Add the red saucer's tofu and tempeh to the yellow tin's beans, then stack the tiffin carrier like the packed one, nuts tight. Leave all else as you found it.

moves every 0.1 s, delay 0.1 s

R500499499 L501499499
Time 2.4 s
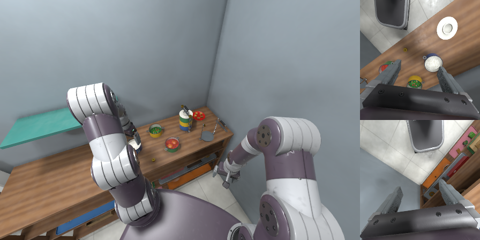C546 R557680310500600499405500532094e555556291 L424652356500600499405500533094e444546310

B500499502
L500499498 B501498508
B503495516
B505493525
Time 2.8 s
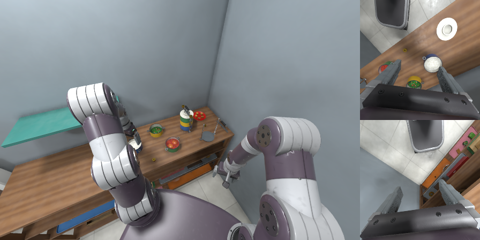C546 R557680310500600499405500532094e555556290 L424652355500600499406500533094e445546310

R502500499 B507490533
B508488541
B510486549
L501499499 B511485556
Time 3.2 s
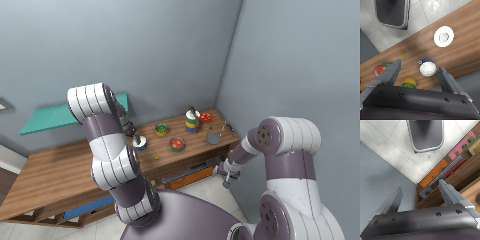C546 R557680310500600499405500532094e555556289 L424652355500600499406500533094e445546311

B513483562
B514481567
B515480572
B516479577
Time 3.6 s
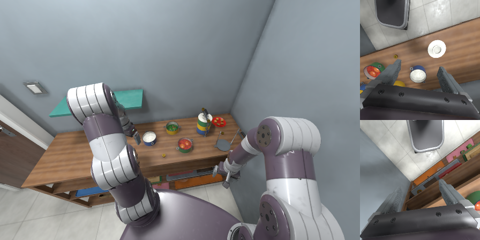C546 R557680310500600499405501532094e555556289 L424652355500600499406501533094e445546311

B516477581
B517476583
B518476585
B518477587
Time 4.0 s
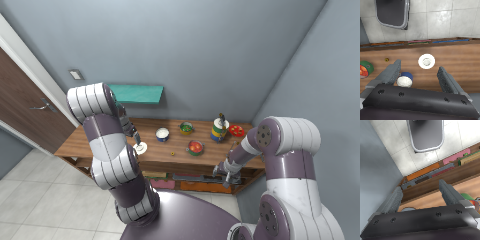C545 R557680310500600499405501532094e555556289 L424652356500600499406501533094e445546312

B518476587
B518476587
B518476585
B517477583
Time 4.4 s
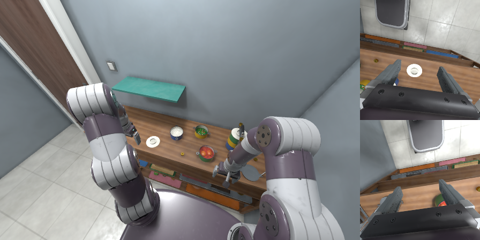C546 R557680310500600499405501532094e555556289 L424652355500600499405501533094e445546312

B517478579
B516479576
B515480571
B513482566
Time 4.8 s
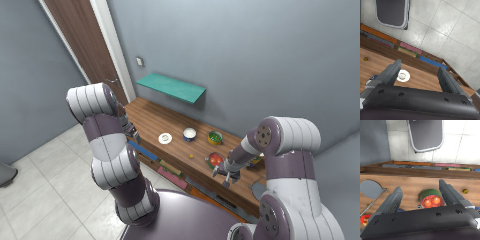C546 R557680310500600499405500532094e555556289 L424652355500600499405500533094e445546311

B512484560
B511485554
B509486547
B507489539
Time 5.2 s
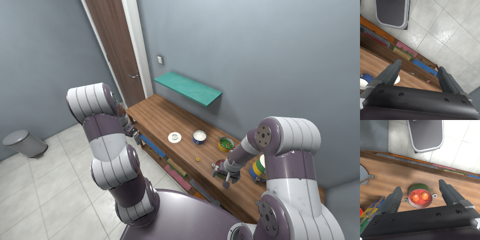C546 R557680310500600499405501532094e555556290 L424652355500600499405501533094e445546311

B506491531
B505494523
B503496514
hold
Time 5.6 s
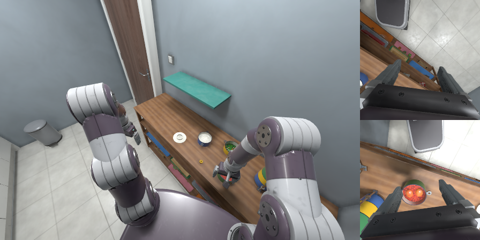C546 R557680310500600499405500532094e555556290 L424652355500600499405500533094e444546310

hold
hold
R513495490501502499494
R528490483501504497485
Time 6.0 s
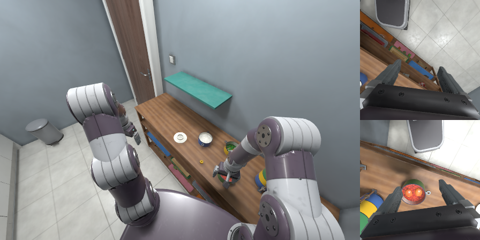C546 R557680310500600499405501532094e555556291 L424652355500600499405500533094e444546310

R542486482503507494500
R551484485504509492476
R555480487505511491500
R555478488505512490467
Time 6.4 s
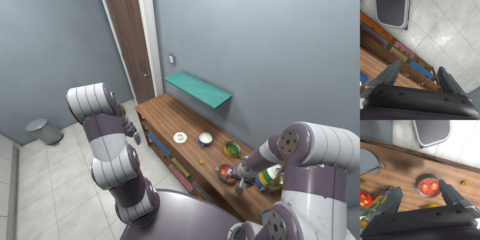C546 R575675303508600503409506542094e562552282 L424652355500600499406501533094e444546310

R553476487505512490500
R552475484504512491493
R551476481504512493500
R552478479504512495493
